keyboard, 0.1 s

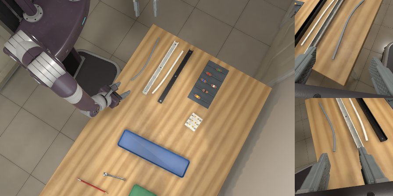R -124 1137 316, 51 68 53, 74 -2 -67, 52. L -13 1165 726, 8 67 -74, -92 34 21, 94. Base. Camera 1318, -1 97 23, 100 1 0

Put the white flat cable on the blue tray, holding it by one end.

R> d21 f9
